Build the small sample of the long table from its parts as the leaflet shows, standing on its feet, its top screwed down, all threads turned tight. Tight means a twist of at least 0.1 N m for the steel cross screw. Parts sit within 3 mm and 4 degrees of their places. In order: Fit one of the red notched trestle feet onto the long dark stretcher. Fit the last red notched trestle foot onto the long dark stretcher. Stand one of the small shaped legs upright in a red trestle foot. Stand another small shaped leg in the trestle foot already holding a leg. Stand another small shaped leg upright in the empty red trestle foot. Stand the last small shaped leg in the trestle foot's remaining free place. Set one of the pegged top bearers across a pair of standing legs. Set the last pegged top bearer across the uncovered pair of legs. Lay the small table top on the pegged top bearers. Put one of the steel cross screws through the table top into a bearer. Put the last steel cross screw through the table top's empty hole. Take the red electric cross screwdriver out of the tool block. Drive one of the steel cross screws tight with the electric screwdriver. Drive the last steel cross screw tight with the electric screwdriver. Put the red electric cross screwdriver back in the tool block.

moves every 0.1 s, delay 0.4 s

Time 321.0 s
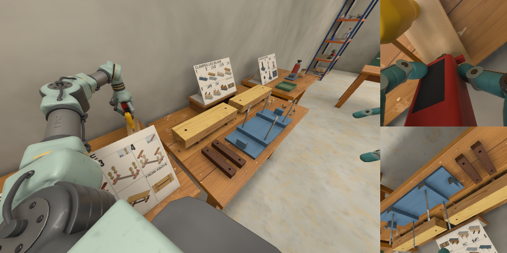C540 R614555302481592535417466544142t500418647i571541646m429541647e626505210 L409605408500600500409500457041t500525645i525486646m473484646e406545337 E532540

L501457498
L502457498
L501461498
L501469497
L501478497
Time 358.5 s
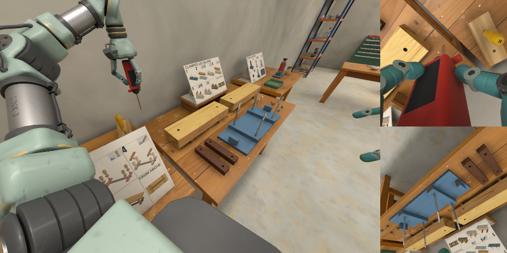C540 R614555302481592535417466545142t500418647i571541646m429541647e626505210 L440548383503600497411501455040t500522645i526483646m475483646e406517328 E532540

L467521513500496500500t502485493
L457529518500496500500t502485493
L450534521500495500500t502485493
L447536523500495500500t502485493
L446537523500494500500t502485493
L446537522500494501500t502485493
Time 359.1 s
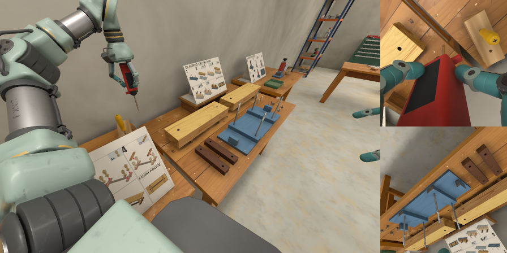C540 R614555302481592535417466544142t500418647i571541646m429541647e626505210 L432553386503600497412501453040t500522645i526483646m475483646e403521328 E532540

L446537522500494501500t502485493
L447536521500495501500t502485493
L453536519500495501500t502485493i462512479
L466534513t502485493
L480530507t502485494i463512480
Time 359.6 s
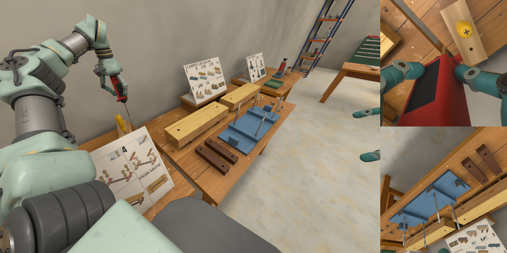C540 R614555302481592535417466544142t500418647i571541646m429541647e627505210 L411569396503600496416501447040t500522645i526483646m475483646e403529331 E532540

L491519502t502486494
L497508499501499500500t502486494
Lt502486493
Lt502486493
Lt502486493
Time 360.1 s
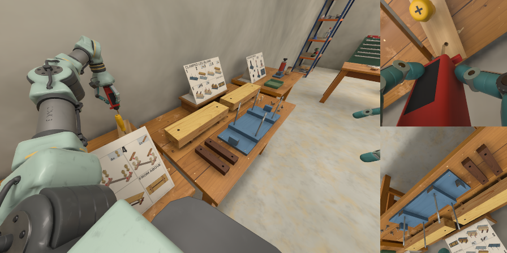C540 R614555301481592535417466545142t500418647i571541646m429541647e627505210 L396585403503600496418500442040t500522645i526482646m475483646e409535336 E532540

Lt502486494
Lt502486494
Lt502486494
Lt502486494
L502497497t502486493
Lt502486493
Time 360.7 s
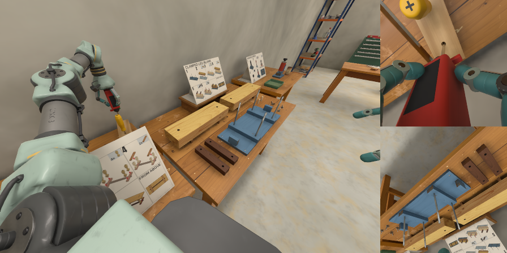C540 R614555301481592535417466545142t500418647i571541646m429541647e627505210 L395586403503600496419500442040t500522645i526482646m475483646e408536336 E532540

Lt502486493
Lt502486494
Lt502486494
Lt502486494
L500498497501503500500t502486494
L500500497502507500500t502486494
L500503496503511499500t502486493i463512479
L500505495504514499500t502486493
L500506495504513499500t502486494
